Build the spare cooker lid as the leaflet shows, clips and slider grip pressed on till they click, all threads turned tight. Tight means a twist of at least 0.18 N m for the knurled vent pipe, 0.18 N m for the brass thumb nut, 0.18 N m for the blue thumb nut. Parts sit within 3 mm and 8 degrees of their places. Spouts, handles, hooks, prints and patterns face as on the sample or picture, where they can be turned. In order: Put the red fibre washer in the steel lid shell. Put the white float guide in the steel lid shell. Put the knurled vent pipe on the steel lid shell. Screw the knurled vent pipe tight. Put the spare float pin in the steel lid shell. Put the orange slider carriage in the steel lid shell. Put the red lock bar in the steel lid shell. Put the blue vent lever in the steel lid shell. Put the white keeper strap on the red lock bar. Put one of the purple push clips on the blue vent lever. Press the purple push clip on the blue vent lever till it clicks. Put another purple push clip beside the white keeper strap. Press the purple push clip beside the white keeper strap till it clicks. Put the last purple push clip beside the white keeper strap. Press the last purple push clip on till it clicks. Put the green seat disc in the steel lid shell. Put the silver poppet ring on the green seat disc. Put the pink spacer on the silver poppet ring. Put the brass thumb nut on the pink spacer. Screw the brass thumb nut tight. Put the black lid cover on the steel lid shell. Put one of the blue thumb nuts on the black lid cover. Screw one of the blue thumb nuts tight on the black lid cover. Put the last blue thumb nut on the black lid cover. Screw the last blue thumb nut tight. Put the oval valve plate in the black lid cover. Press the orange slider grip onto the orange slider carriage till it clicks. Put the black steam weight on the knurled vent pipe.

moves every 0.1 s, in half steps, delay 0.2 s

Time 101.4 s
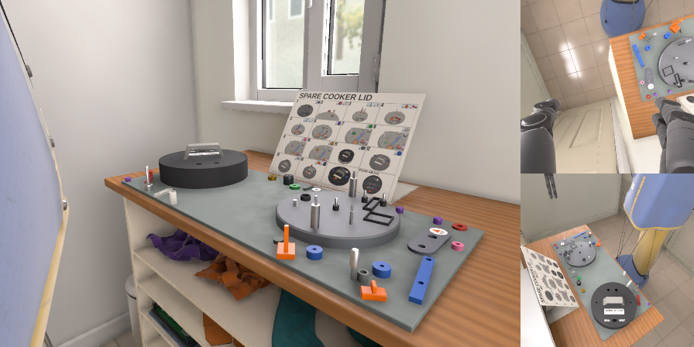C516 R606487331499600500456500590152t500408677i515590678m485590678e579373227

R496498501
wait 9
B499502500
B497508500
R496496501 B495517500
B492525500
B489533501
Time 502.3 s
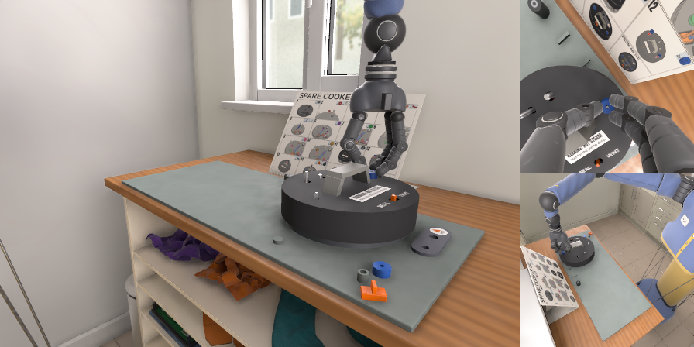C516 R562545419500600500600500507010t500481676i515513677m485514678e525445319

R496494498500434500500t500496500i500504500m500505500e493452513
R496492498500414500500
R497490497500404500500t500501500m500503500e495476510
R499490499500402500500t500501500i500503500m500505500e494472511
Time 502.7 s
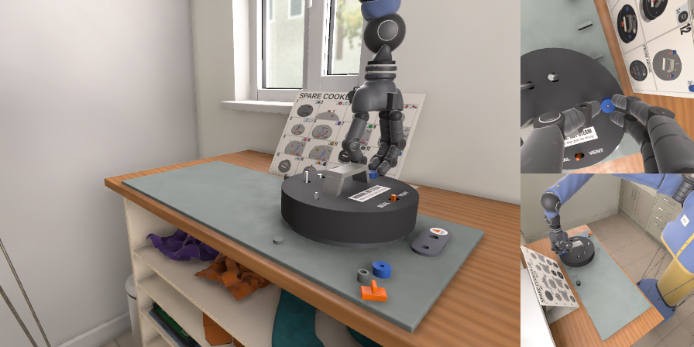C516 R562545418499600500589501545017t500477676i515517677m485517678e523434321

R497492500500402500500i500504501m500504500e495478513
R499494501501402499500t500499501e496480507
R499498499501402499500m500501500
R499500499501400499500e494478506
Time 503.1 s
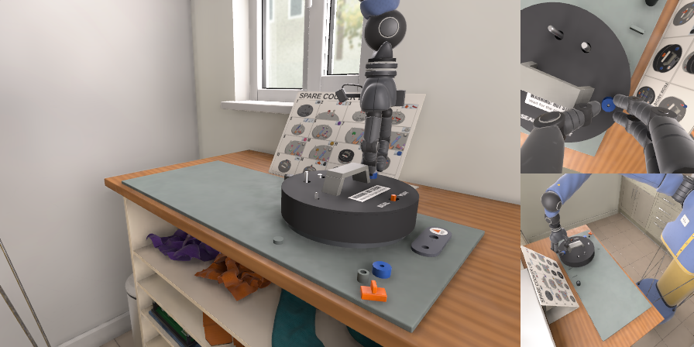C516 R562544418499600500536500593021t500478676i515520677m485522678e522428322

R500504500503402500500
R500504500503408500500i500501500e500500503
R499504501503414500500
R499506501501422501500
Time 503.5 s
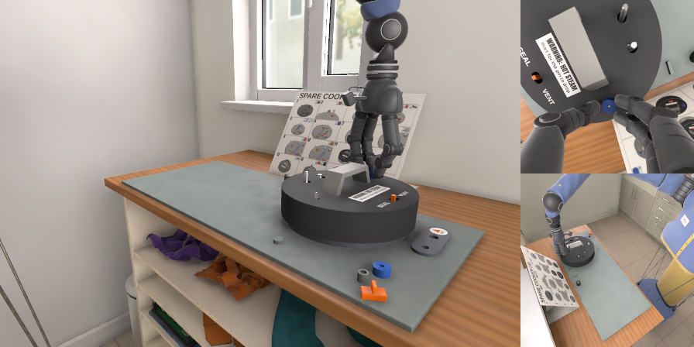C516 R563545418499600501464498593023t500477677i515521678m485522678e521423322

R499502501501450501500
R499498501501480501500
R497498500
hold
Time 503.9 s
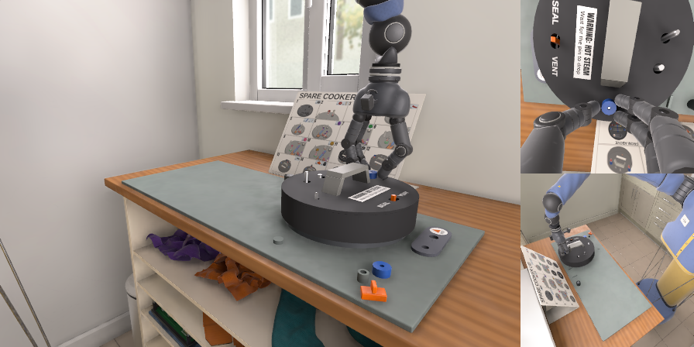C516 R563546418497600502426497567023t500477677i515522678m485522678e520421323

Rt500503500i500497500m500497500
Rt500505500i500496500m500495500
Rt500505500i500496500
Rt500505500i500496500m500499500
Rt500500499i500496500
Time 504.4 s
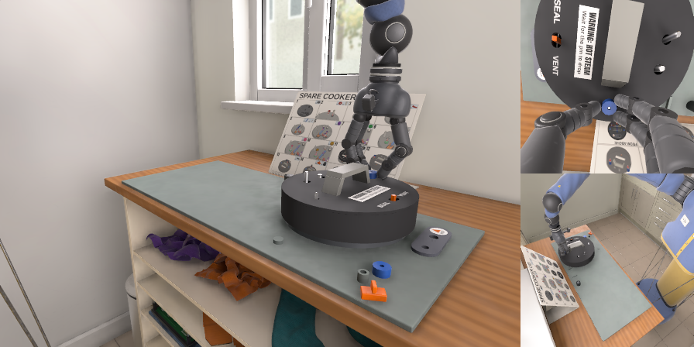C516 R563546418497600502426496567019t500479677i515520678m485521678e520422323

Rt500501499i500501500m500499499
Rt500510496i500494497m500491497
Rt500521491i500486494m500483494
Rt500529486i500479491m500477491
hold
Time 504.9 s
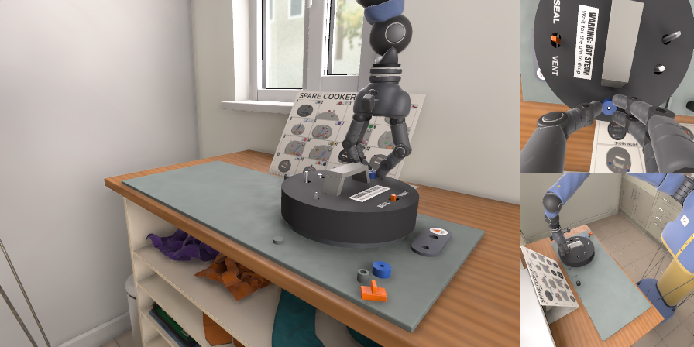C516 R563546418497600502426496567014t500482676i515517677m485519678e520422323

Rt500526487
hold
R496500501
R496500501500506500500
R496502501500512500500
R497502500500520500500
R497502500500528500500e503510500
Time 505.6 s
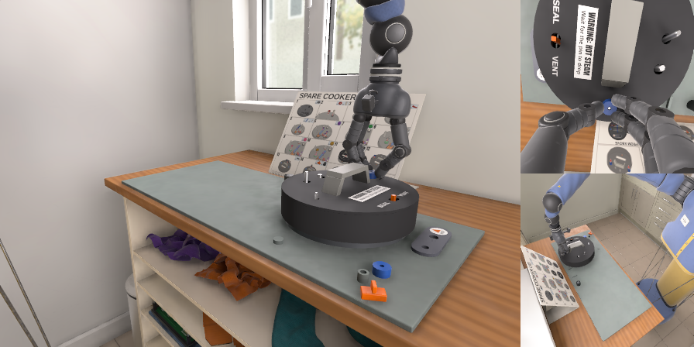C516 R563546418497600502427496568011t500483676i515516677m485517678e520422323

R496502501500532500500
R496502501499532499500
R497502500500522500500
R497502500500510500500
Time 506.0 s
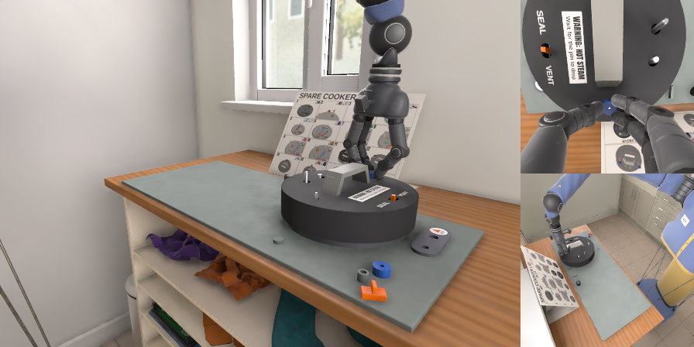C516 R563546418498600503440496580010t500484675i515515677m485517678e521423322

hold
hold
R499502501500510500500
R497502500500516500500
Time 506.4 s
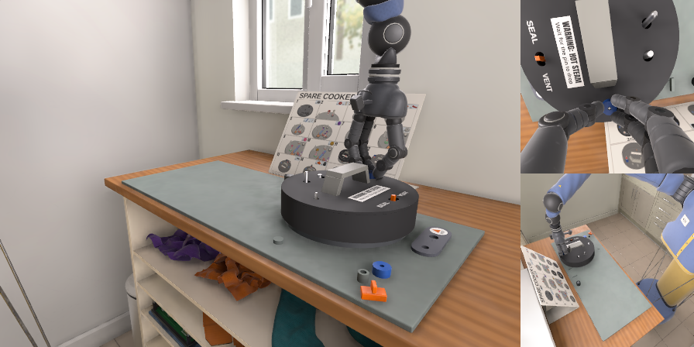C516 R563546418498600503448496585010t500484675i515515677m485517678e521424321

R497502500500512500500
R499502501500506500500
hold
hold
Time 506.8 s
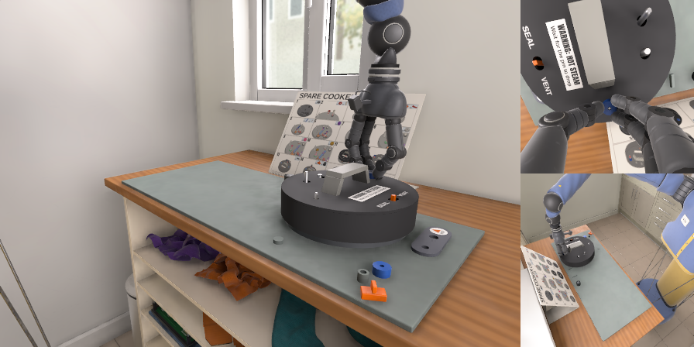C516 R563546418498600503453496588010t500484675i515515677m485517678e521425321

R497498500500500500500
hold
hold
hold
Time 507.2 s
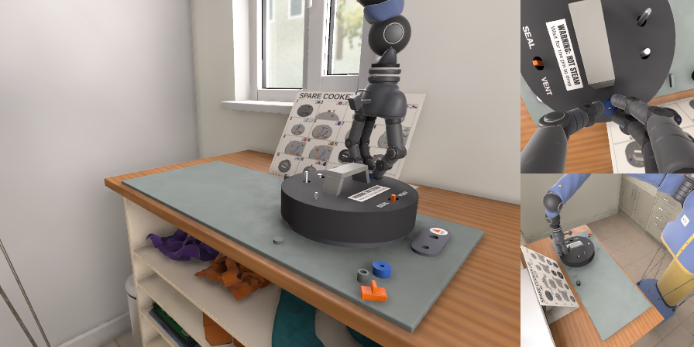C516 R563546418498600503453496588010t500484675i515515677m485517678e521425321

R497496500500500500500
hold
hold
hold
R496500501500496500500t500518492i500487495m500484494
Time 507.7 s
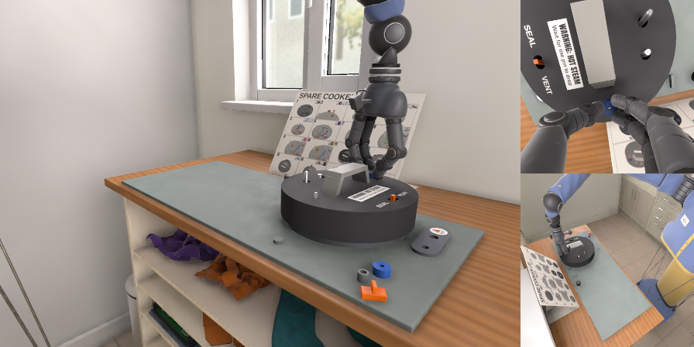C516 R563546418498600503453496588010t500484675i515515677m485517678e521424321

R497500503499490499500t500505498i500496499m500495499
Rt500499500i500501500m500501500
R497496503t500498500i500502500m500502500
R497482500t500498500i500503500m500504500
